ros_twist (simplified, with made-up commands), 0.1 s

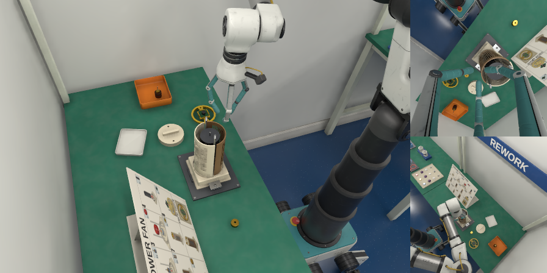R 429 -197 257, 5 0 -100, 97 23 5, 30, tips 0 -20 199, 19 12 200, -19 12 200. Base. Camera 701 428 979, -20 -60 -78, -96 29 3

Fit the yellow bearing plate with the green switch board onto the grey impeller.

twist: {linear: {x: -0.035, y: -0.200, z: -0.101}, angular: {x: -0.05, y: 0.06, z: 1.42}}
gripper: {position: 0.030}
thumb: {thumb_x: 0.000, thumb_y: 0.000, thumb_z: 0.000}
index: {index_x: 0.000, index_y: 0.000, index_z: 0.000}
middle: {middle_x: 0.000, middle_y: 0.000, middle_z: 0.000}
cmd_vel: {linear: {x: 0.000, y: 0.000}, angular: {z: 0.00}}
